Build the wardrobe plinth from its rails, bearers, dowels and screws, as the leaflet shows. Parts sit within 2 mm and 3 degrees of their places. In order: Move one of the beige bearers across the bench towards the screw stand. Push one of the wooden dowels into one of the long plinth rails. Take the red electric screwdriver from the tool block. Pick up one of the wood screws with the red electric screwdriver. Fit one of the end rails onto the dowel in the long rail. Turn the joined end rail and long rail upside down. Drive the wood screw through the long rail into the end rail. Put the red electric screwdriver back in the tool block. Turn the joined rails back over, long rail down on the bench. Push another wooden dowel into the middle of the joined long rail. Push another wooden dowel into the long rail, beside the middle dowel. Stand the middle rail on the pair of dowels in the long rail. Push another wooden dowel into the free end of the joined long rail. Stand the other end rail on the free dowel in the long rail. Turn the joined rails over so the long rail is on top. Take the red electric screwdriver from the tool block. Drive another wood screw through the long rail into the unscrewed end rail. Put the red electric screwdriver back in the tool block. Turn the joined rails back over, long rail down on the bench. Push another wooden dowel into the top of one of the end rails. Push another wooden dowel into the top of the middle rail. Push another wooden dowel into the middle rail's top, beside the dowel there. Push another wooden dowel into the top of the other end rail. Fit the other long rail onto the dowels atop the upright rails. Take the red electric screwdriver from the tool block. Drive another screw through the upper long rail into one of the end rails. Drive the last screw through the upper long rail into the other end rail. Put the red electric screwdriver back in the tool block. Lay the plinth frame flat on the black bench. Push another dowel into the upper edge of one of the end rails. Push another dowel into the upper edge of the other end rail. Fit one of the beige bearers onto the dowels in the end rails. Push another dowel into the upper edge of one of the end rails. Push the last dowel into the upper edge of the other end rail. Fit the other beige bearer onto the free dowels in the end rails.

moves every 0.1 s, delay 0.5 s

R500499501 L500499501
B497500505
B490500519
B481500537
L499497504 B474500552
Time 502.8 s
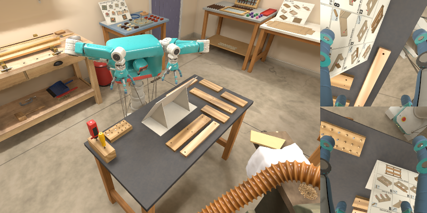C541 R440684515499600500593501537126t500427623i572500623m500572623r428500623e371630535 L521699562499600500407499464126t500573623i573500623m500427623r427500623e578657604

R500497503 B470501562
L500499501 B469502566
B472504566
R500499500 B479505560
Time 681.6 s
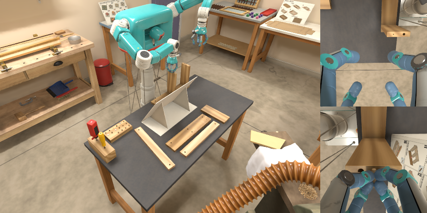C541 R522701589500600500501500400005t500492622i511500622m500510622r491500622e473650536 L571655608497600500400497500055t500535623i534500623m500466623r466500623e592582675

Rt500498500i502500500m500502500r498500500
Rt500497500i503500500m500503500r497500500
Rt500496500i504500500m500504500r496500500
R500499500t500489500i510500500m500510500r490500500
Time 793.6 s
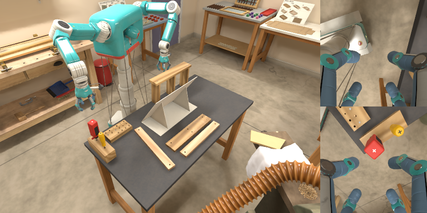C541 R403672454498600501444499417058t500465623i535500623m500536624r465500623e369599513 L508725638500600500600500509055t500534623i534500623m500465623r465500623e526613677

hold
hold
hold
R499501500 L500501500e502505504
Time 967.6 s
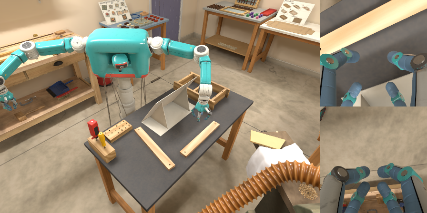C541 R254721505499600503401499514020t500484623i517500623m500517623r484500623e281651569 L563723482500600501458501409056t500534623i535500623m500465623r465500623e566649551

hold
hold
hold
hold
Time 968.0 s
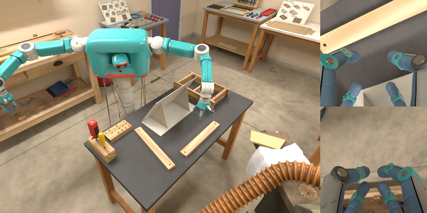C541 R256721501499600502401499511020t500484623i517500623m500517623r484500623e282651565 L566722486500600501460500408056t500534623i535500623m500465623r465500623e567648555

hold
Rt500492500i508500500m500508500r492500500 L489500493500499500500t500493500i492500500m500507500r508500500 B500500500
Rt500484500i516500500m500516500r484500500 L475501483500497500500t500488500i488500500m500512500r512500500
Rt500477500i523500500m500523500r477500500 L461502473500495500500t500488500i488500500m500512500r512500500
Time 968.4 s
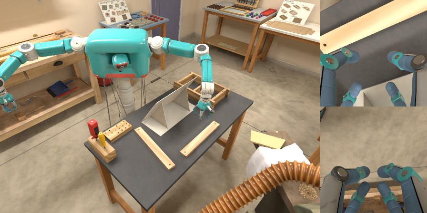C541 R256721500499600502401499511020t500484623i517500623m500517623r484500623e282651565 L566722487500600501460500408056t500534623i535500623m500465623r465500623e567648555

Rt500475500i527500500m500526500r473500500 L453502467500494500500t500489500i488500500m500512500r512500500
Rt500479500i523500500m500522500r477500500 L445503468500494499500t500495500i494500500m500505500r505500500
L440503471499494499500t500496500i495500500m500505500r506500500
L438503477499493500500t500496499i494500498m500506498r506500498
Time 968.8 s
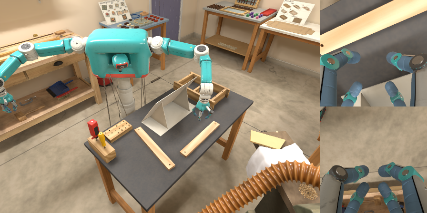C541 R256721500499600502401499511028t500479623i520500623m500520623r480500623e282651565 L563723484499600501461500408048t500530623i531500623m500468623r468500623e566649554

L437503483500493500500t500490495i485500493m500515493r515500493
Ri501500500 L435503488500494500500t500499500i499500500m500501500r501500500
Rm500501500 L434503492499494500500t500503502m500497502
L433503496499494500500
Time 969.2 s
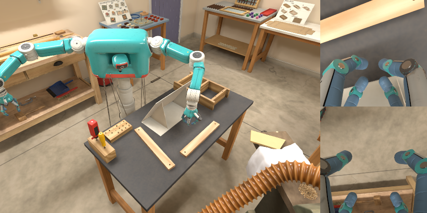C541 R256721500499600502401499511084t500450624i548500623m500548624r452500623e282651565 L541725471500600501470501405025t500519623i519500624m500480623r480500623e557654541

L433503499500495500500
L434502502500495500500t500501500
L434502505499494500500i501500500
L434502509499495500500
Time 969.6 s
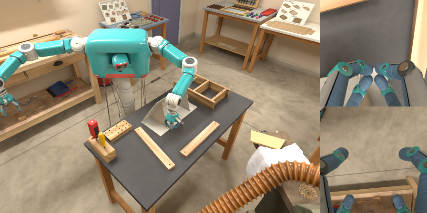C541 R256721500499600502401499511091t500447624i553500623m500552623r447500623e282651565 L510727463500600500480500402015t500515622i513500622m500486622r486500622e542658526

L434502512500495500500
L435502515500495500500
L436502517500495500500
L438502518499496500500
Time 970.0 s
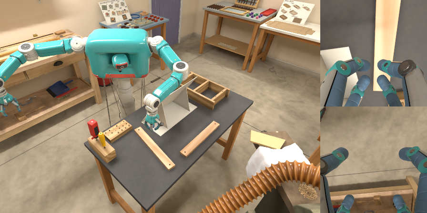C541 R256721500499600502401499511091t500447624i553500623m500552623r447500623e282651565 L484728464500600500487500401020t500517623i516500623m500484623r484500623e530660520

L443501517499496500500
L455501514500497500500
L468500510500498500500
L484499506
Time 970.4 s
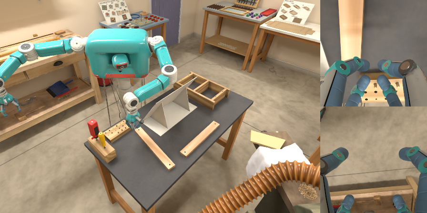C541 R256721500499600502401499511091t500447624i553500623m500552623r447500623e282651565 L452730470500600500496500400020t500517623i517500623m500483623r484500623e508663513

hold
L500499501
hold
hold
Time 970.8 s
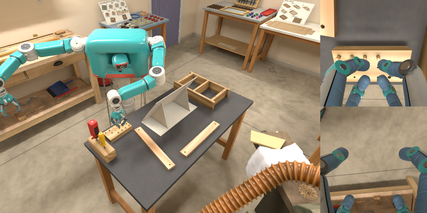C541 R256721500499600502401499511091t500447624i553500623m500552623r447500623e282651565 L432731476500600500501500400020t500517623i517500623m500483623r484500623e493665512

hold
R501498500
R502498500
hold
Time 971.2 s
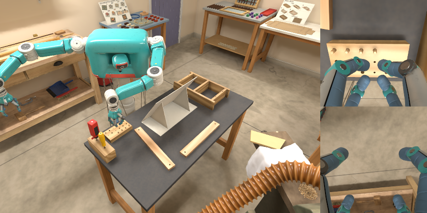C541 R256721500499600502401499511091t500447624i553500623m500552623r447500623e282651565 L431731477500600500501500400020t500517623i517500623m500483623r484500623e492665512

hold
hold
L500508500
L500520500
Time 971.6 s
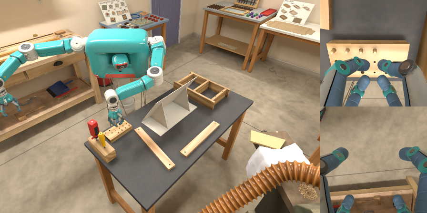C541 R257721500499600502401499511091t500447624i553500623m500552623r447500623e282651565 L431731477500600500501500400020t500517623i517500623m500483623r484500623e492665512

L500529500
L500532499500501500500
L500529500
L500522500
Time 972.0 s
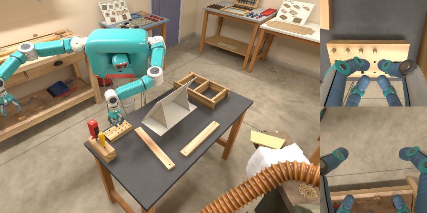C541 R257721500499600502401499511091t500447624i553500623m500552623r447500623e282651565 L431733477500600500501500400020t500517623i517500623m500483623r484500623e491666513

L500511500
hold
hold
hold
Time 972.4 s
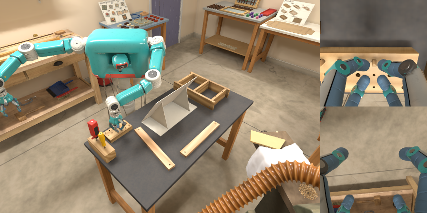C541 R257721500499600502401499511091t500447624i553500623m500552623r447500623e282651565 L431746476500600500500500400020t500517623i517500623m500483623r484500623e488673515

hold
Lt500495500i495500500m500504500r505500500
L500500501
Lt500495500i495500500m500505500r505500500
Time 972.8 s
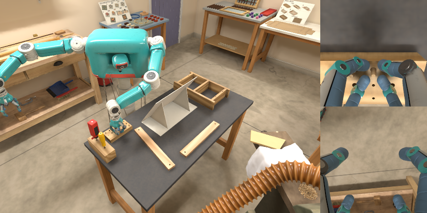C541 R257721500499600502401499511091t500447624i553500623m500552623r447500623e282651565 L430749476500600500500500400020t500517623i517500623m500483623r484500623e487674516

L500500501t500495500i495500500m500505500r505500500
Lt500495500i495500500m500505500r505500500
L500498501t500495500i495500500m500505500r505500500
L501486501t500498500
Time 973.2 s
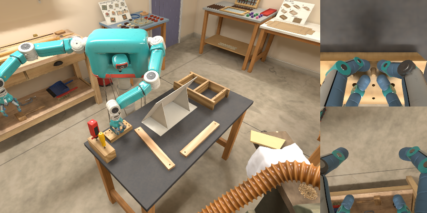C541 R257721500499600502401499511091t500447624i553500623m500552623r447500623e282651565 L430749476500600500500500400014t500513623i514500623m500486623r487500623e487674516

L501469500t500495496i492500495m500508495r508500495
L501452501t500490493i485500490m500515490r515500490
L503442502t500486491i480500486m500520486r520500486
L505436503t500487492m500519488r519500487
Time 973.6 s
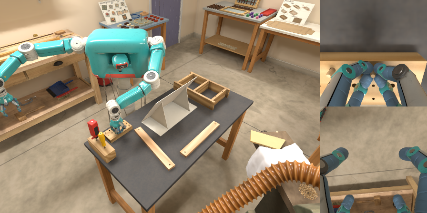C541 R257721500499600502401499511091t500447624i553500623m500552623r447500623e282651565 L430750476500600500500500400006t500509624i510500624m500490624r491500624e487675516

L506434504i481500488m500518488r518500488
L506433504
L507433504
L507433504
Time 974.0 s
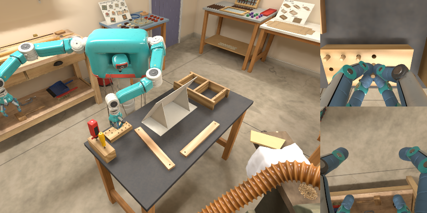C541 R257721500499600502401499511091t500447624i553500623m500552623r447500623e282651565 L431731476500600500500500400002t500507623i508500623m500491623r492500623e492665512

L508434505
L514436508
L523440512
L536453518e536467511
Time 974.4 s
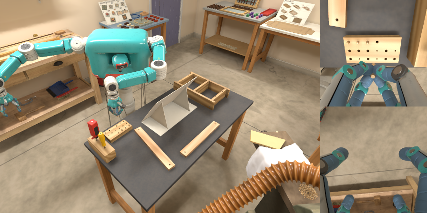C541 R257721500499600502401499511091t500447624i553500623m500552623r447500623e282651565 L434703477500600500500500400002t500507622i508500623m500492623r492500623e498649510

L547466523e549473516
L555481526
L559492528
R500499500 L560498529
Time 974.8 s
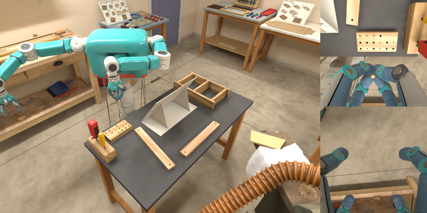C541 R257721500499600502401499511091t500447624i553500623m500552623r447500623e282651565 L439678480500600500500500400002t500507622i508500623m500492623r492500623e501638511

L560499529
L560499529
L560499529
L560499529
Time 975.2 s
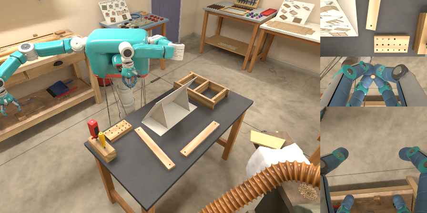C541 R257721500499600502401499511091t500447624i553500623m500552623r447500623e282651565 L463666491500600500500500400002t500507622i508500623m500492623r492500623e527627520

L560499529500500500500
L559499530
L560499530
L560499530501500500500
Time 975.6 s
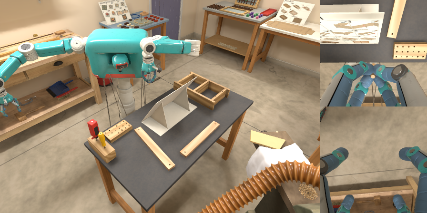C541 R257721500499600502401499511091t500447624i553500623m500552623r447500623e282651565 L489666503500600500500500400002t500507622i508500623m500492623r492500623e551628537

L560499529
L560498529
L559498529
L559498530
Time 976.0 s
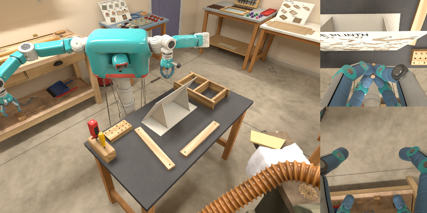C541 R257721500499600502401499511091t500447624i553500623m500552623r447500623e282651565 L516666516500600499500499400002t500507622i508500623m500492623r492500623e567626565

L560499530e488491547
L560499529500500500500e488494538
L559499529e489495529
L559499529e490496522
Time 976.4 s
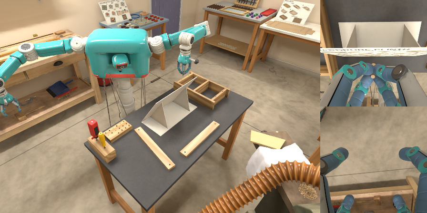C541 R257721500499600502401499511091t500447624i553500623m500552623r447500623e282651565 L542666528500600500500500400002t500507622i508500623m500492623r492500623e568619595

L559501529e493498515
L558509528501500500500e497500508
L554519526e500502503
L545534522e502504499
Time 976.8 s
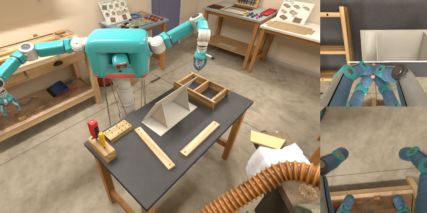C541 R257721500499600502401499511091t500447624i553500623m500552623r447500623e282651565 L568666540499600500501500400002t500507622i508500623m500492623r492500623e563616612

L535547517e504506496
L523557511e507507491
L514562506e508507487
L509564504e510509483
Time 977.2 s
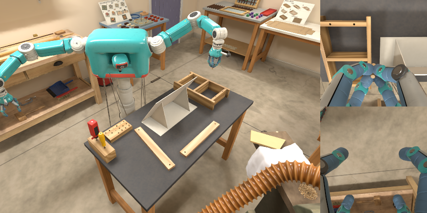C541 R257721500499600502401499511091t500447624i553500623m500552623r447500623e282651565 L593670552499600500501500400002t500507622i508500623m500492623r493500623e562616616

L507563504e511511479
L507559503e511512475
L506554503
L503542501
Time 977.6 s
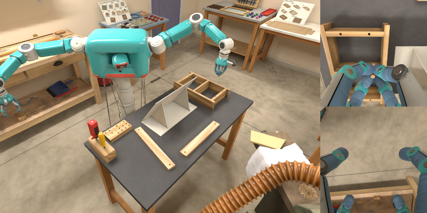C541 R257721500499600502401499511091t500447624i553500623m500552623r447500623e282651565 L604691557499600500501500400002t500507622i508500623m500492623r493500623e563618614

L501529501
L500514501
hold
hold
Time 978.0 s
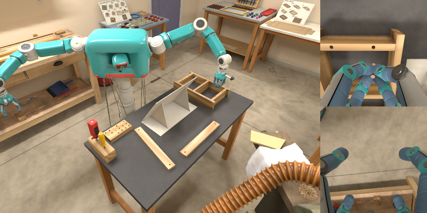C541 R257721500499600502401499511091t500447624i553500623m500552623r447500623e282651565 L608721559499600500501500400002t500507622i508500623m500492622r493500623e569624601

hold
Lt500489493i481500487
hold
L500502499
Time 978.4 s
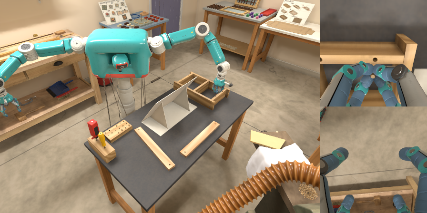C541 R257721500499600502401499511091t500447624i553500623m500552623r447500623e282651565 L608729559500600500501500400002t500507622i508500623m500492622r493500623e571627596

L499509498
L499512498
L499510499
L499508501
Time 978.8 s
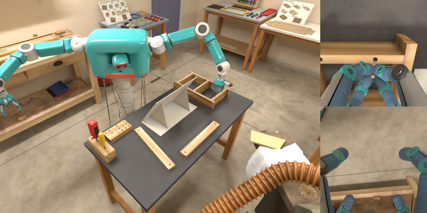C541 R257721500499600502401499511091t500447624i553500623m500552623r447500623e282651565 L608729559500600500501500400002t500507622i508500623m500492622r492500623e571627596

L499508501
L500509500
L500508500
Lt500488493i482500489
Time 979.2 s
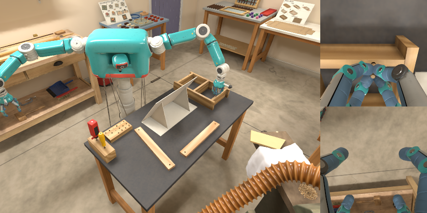C541 R257721500499600502401499511091t500447624i553500623m500552623r447500623e282651565 L608733558500600500501500400002t500507622i508500623m500492622r492500623e571628594

hold
hold
L501500500
L501494500
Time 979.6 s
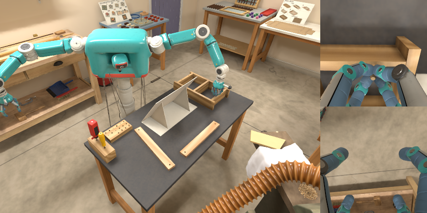C541 R256721500499600502401499511091t500447624i553500623m500552623r447500623e282651565 L607734558500600500501500400002t500506622i507500621m500491622r492500622e572629592

L501489501
L500486501
L500490501
hold
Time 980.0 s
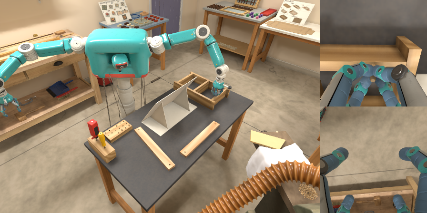C541 R256721500499600502401499511091t500447624i553500623m500552623r447500623e282651565 L607734558500600500501500400002t500506621i507500621m500490622r492500623e572629592

L500499500
hold
L500499500
L501501499500500498500
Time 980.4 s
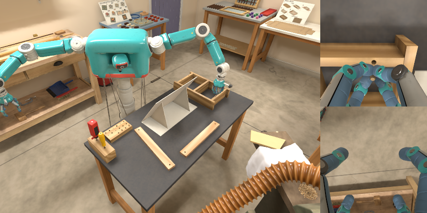C541 R257721500499600502401499511091t500447624i553500623m500552623r447500623e282651565 L608730558500600500501500400002t500506622i507500622m500490623r492500623e571627595

L501504497500500496500
L499506498
L498507500500500499500
L499508501
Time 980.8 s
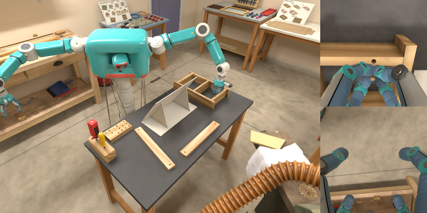C541 R257721500499600502401499511091t500447624i553500623m500552623r447500623e282651565 L608730558500600500501500400002t500506622i507500622m500490623r492500623e571627595

L500507501
L501504501
hold
hold
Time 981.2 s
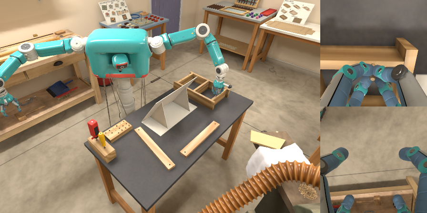C541 R257721500499600502401499511091t500447624i553500623m500552623r447500623e282651565 L608733557503600500501500400002t500506622i507500622m500490623r492500623e571628594

L500500500
L500497501
L501495501i482499488m500520488r519499488
L501493501
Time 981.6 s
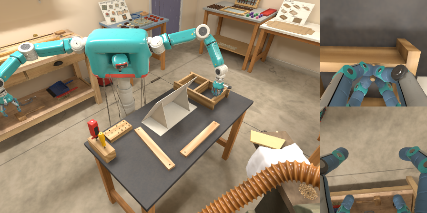C541 R256721500499600502401499511091t500447624i553500623m500552623r447500623e282651565 L608734558504600500501500400002t500506622i507500622m500490623r492500623e572628593

hold
L500497500
hold
hold
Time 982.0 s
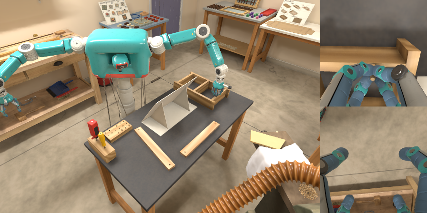C541 R257721500499600502401499511091t500447624i553500623m500552623r447500623e282651565 L608733558503600500501500400002t500506622i507500622m500490623r492500623e571628593

L500493501
L500488501t500490494i482499488m500520487r519499488
L500490501i482499488r518499488
Li482499488r518499488
Li482499487r518499488
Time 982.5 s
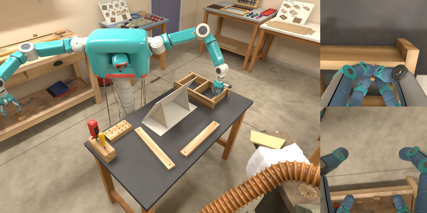C541 R257721500499600502401499511091t500447624i553500623m500552623r447500623e282651565 L608732558503600500501500400002t500506622i507500622m500490623r492500623e571627594

Li482499487r518499488
L500500500i482499488r519499489
L499505499i482499488r519499488
L499511499i482499488r519499488
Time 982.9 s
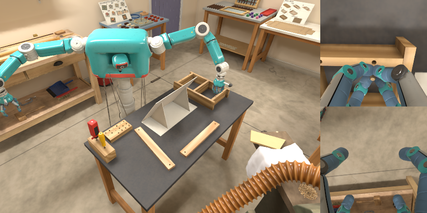C541 R257721500499600502401499511091t500447624i553500623m500552623r447500623e282651565 L608729558503600500501500400002t500506622i507500622m500490623r492500623e571626596

L499512500i482499488r519499488
L499510501i482499488r519499488
L499508501i482499488r519498488
L499508501i482499489r519498488
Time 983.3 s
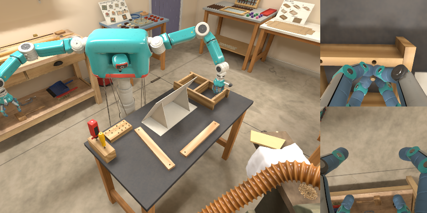C541 R257721500499600502401499511091t500447624i553500623m500552623r447500623e282651565 L608730558503600500501500400002t500506622i507500621m500490623r491500623e571627595

L500508500i482498488r519498488
Lt500489493i483500489m500519488
hold
hold
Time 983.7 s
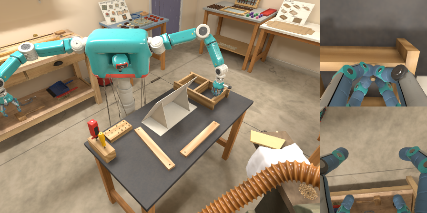C541 R257721500499600502401499511091t500447624i553500623m500552623r447500623e282651565 L608734557504600500501500400002t500506622i507500621m500490623r492500623e571628593

Lt500487492i480500486m500525484r523500484
L500505501t500479484i469500473m500535470r534500470
Lt500475479i465500465m500540461r538500462
L500504501i465500464m500540460r538500461
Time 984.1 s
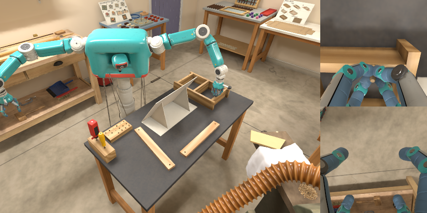C541 R256721500499600502401499511091t500447624i553500623m500552623r447500623e282651565 L608735557504600500501500400002t500505621i506500621m500490623r492500623e572629592

Lr537500462
hold
hold
hold
